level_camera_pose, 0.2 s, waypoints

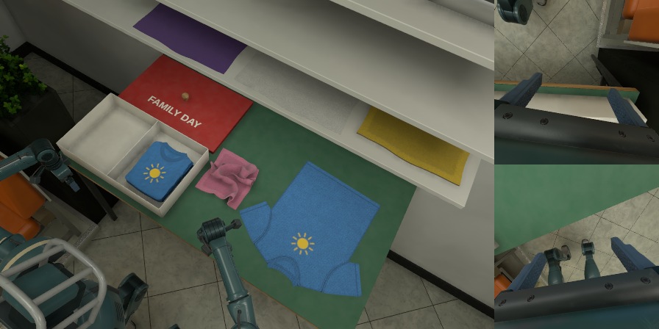R -42 1238 360, 0 100 0, 75 0 -66, 110. L -621 1286 643, 0 100 0, -75 0 66, 110. Base. Camera 1420, 5 87 49, 100 -5 0
R489809340500600500575500434110 L345822411500600500425500566110 B500500500

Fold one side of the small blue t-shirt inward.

L345821411 B514482505
